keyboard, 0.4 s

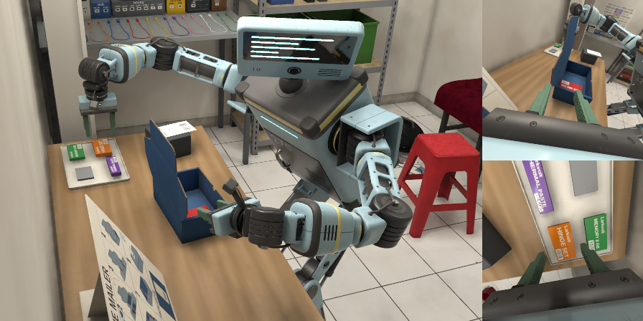R -423 835 1577, -1 100 3, -94 0 -35, 67. L -42 745 1040, -56 35 75, 80 0 60, 44. Base. Camera 917, 2 51 86, 100 -3 0

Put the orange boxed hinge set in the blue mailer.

R> a1 f25 w4
